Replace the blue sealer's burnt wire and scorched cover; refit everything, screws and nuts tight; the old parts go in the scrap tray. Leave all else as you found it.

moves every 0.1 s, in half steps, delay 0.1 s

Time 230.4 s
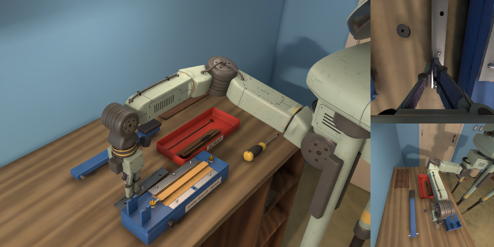C536 R468697439505600507575500434002e530637497

hold
R500474500
R500448500
R500436500
R500436500e504468491
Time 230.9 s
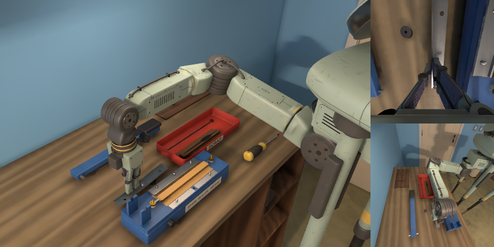C536 R468690439505600506575500434002e530634496

R504436498e507464490
R513438495e511468495
R538452488499500502500e519474511
R568466480496500502500e532478528
R593482473495500504500e539484538
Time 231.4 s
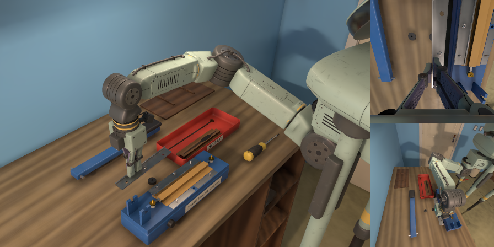C536 R474675437504600506575501434002e535626498

R608494466493500503500e543488540
R610500466493500503500
R603504470493500503500
R572520478
R535532488
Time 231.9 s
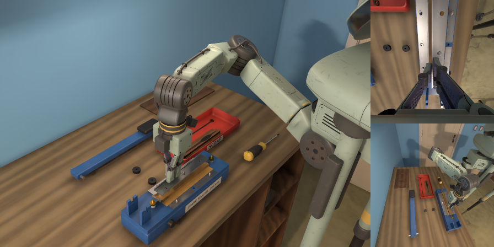C536 R501674429499600501575501434002e544624507

R512524497498502499500
hold
hold
R500500500
R500502500
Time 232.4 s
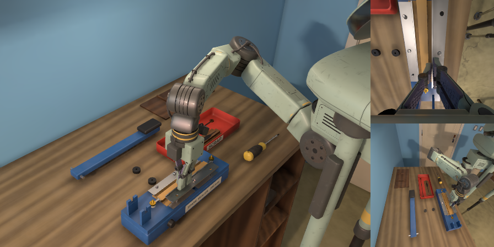C536 R504678428500600500575500433002e545626508

hold
R502502501
R502506501
R500510500
R500512500e500498500
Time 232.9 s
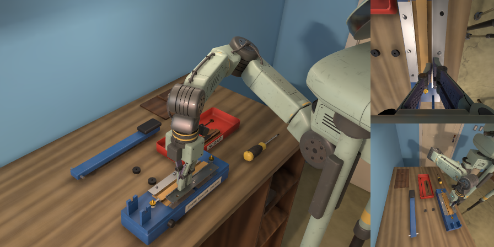C536 R504679428500600500575500433002e545626508

R501512498
R500510500
R500508500
hold
hold
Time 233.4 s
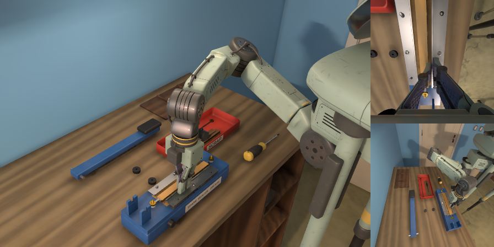C536 R504682428500600500575500434002e544627509

R500500500
hold
R500500500500500500510
R500498500500500500506
R499484502500498500534
R493458507500492500500
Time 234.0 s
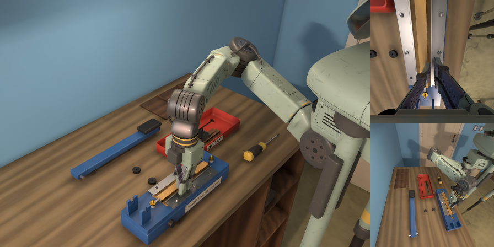C536 R504681428500600500575500434015e545626509

R476450523500474500500
R450470553500444500500e502522511
R426490575501420498500e498542516
R419500582501410498500e493546513
R419502582500406500500e494534508
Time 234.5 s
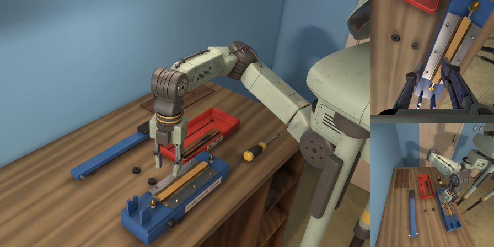C536 R490673442501600500598499482040e544633511

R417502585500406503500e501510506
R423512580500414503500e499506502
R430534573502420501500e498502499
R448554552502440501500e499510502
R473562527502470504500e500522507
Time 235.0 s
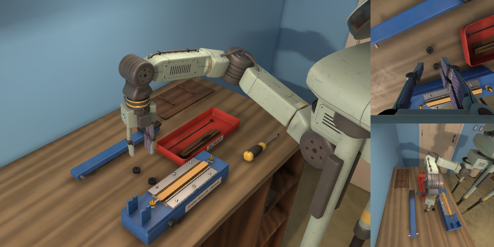C536 R471680462501600499584499554040e544636512

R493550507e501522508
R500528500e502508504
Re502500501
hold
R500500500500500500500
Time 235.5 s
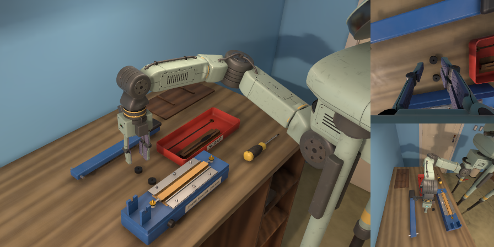C536 R470686463500600500582500557040e544639513

hold
hold
R506488502500488500500
R513478502500474500500
R524484505500454500500
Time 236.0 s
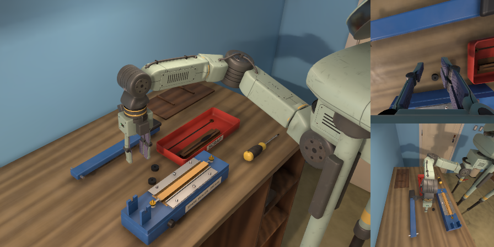C536 R471684463500600500577500564040e545638513

R531494508500436500500e520504517
R533500509500430500500
R533502506500436500500
R524512505501454498500
R512520504501474498500
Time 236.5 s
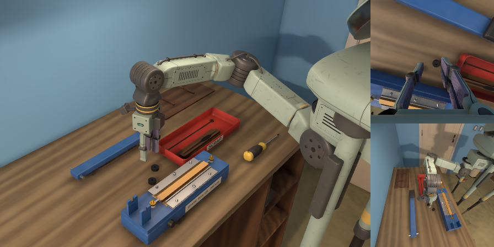C536 R479685465499600500531500595040e550642518

R504516501498490499500
hold
R500500500500500500500
hold
R503504500500500500496
R510518503e510502507
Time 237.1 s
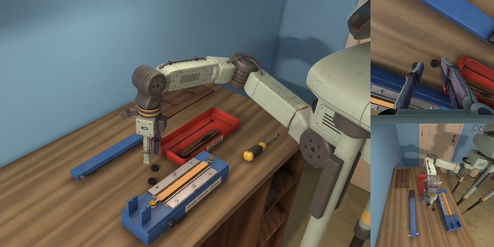C536 R480687465500600500526500596040e551644519

R518534506
R518540506
R513538502
R504532501
R501528498
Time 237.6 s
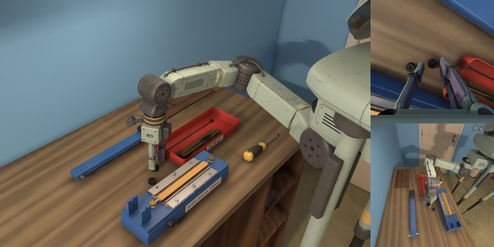C536 R484695466500600500526500596036e554648521

R500518500
hold
hold
R500500500501500498464
hold
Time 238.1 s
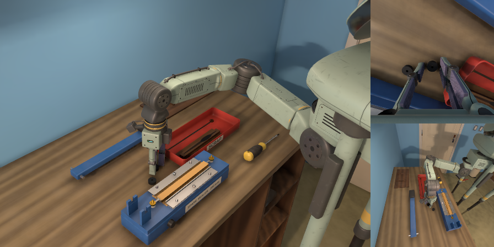C536 R484698466500600500526500596036e554649521

R500500500500500500500
hold
hold
hold
hold
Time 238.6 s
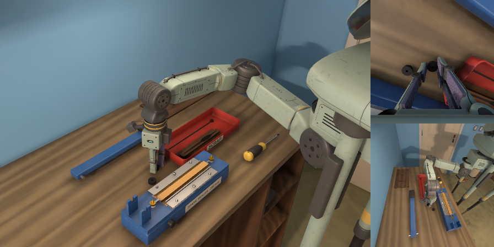C536 R484698466500600500527500596022e554649521

hold
hold
hold
R500472500
R500444500e499466494
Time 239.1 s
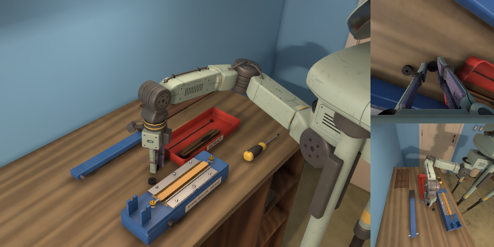C536 R484698466500600500527500596022e553648521

R500434500e499456492
R500434500e503448492
R498434499e507438490
R500434497e505442486
R501436491500494500500
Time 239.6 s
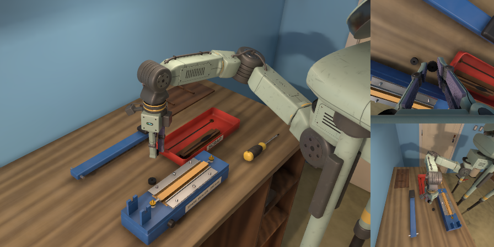C536 R483680466500600500527500596022e554634519

R502440480500486500500
R502454450500468500500
R501472417500450500500e455486463
R502488391500434500500e442494454
R503498379500426500500e434502445
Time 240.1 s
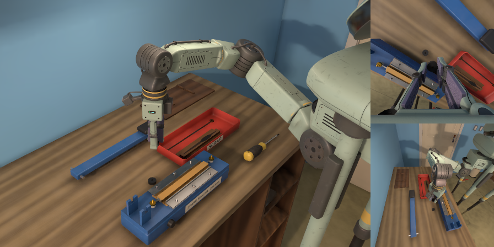C536 R484668452500600500498500600022e546629511

R504502375500424500500e431506436
R505502376500426500500e432506429
R505512383498428499500e438514431
R503524399497438500500e448518438
R500540438499462502500
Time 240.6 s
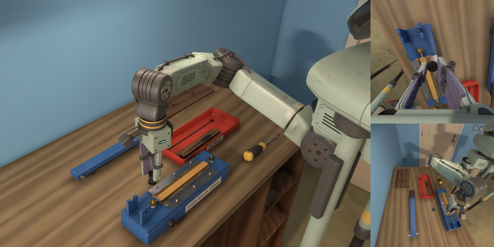C536 R485669419501600501434500575022e528632492

R499546477499486502500
R501532498
R500514503
hold
hold
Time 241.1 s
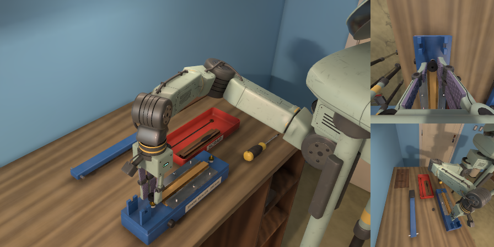C536 R485677414500600500426500567022e527636492

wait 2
R500502500
R502506501
R502510501
R500512500
R498512499
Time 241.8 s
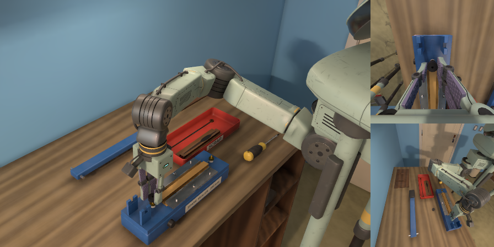C536 R485678414500600500426500568022e526637492

R501508498
hold
hold
R501500498500548500500e504484501
R500500500500596500500e509472501
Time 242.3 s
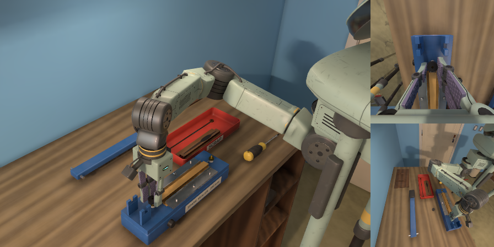C536 R485680414500600500429500571022e527637492

R500500500500612500500e510468500
R500500500500616500500
R500500500500618500500e511468498
R500500500500616500500
R500500500500616500500e514464498
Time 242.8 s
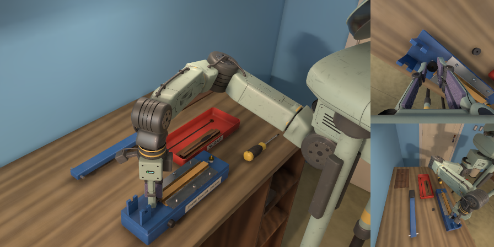C536 R485680414500600500526500596022e529629492

R502500501500616500500e504488501
R503500500500614500500
R503500500500616500500e499504502
R503500500500616500500
R503500500498616499500e502500501
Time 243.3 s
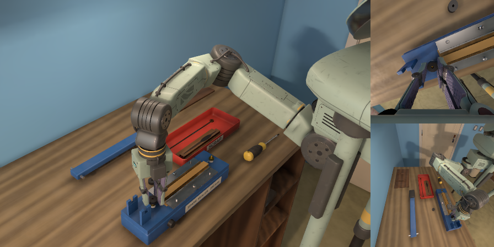C536 R485680414500600500598500522022e530626492

R503500500500616500500e499508504
R503500500500616500500
R503500500500614500500e499506502
R503500500500614500500
R504500498500614500500e502498501
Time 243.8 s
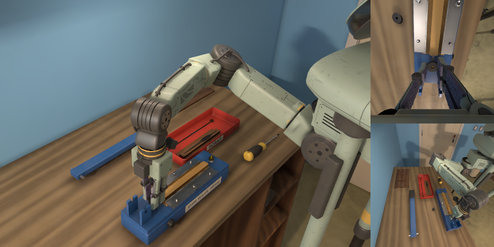C536 R485680414500600500565500424022e530626492

R502500497500614500500e499502502
R502500497500616500500
R502500497500616500500e499506502
R501500498500616500500
R501500498500618500500e497508500
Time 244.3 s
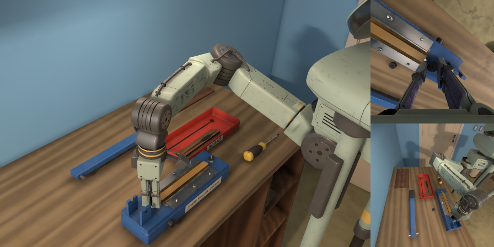C536 R485680414500600500464500407022e530626492

R501500498500616500500
R500500497500616500500e499504502
R500500497500614500500e499504502
R500500497500608500500
R500500497500568500500
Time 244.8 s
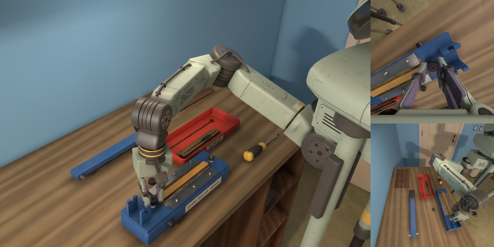C536 R485680414500600500401500486022e530626492

R500500497500526500500
hold
hold
R500500497500450500510
R500500497500400500500e489530505
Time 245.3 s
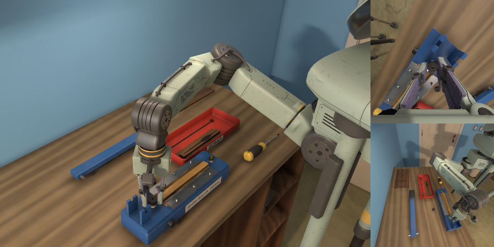C536 R485680414500600500400500503022e530626492

R500500500500380500500
R499500502500378500500e491534506
R499500502500380500500
R500500500500382500500e490528497
R500500500500380500500
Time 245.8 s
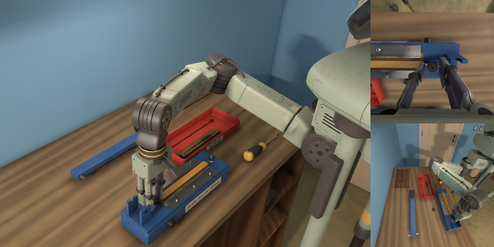C536 R485680414500600500452500412032e527635492

R500500500500378500500e500500500
R500502500500380500500e501492498
R500500500502380501500e497506498
R500500500500380500500e500496497
R500500500500382500500e501494498
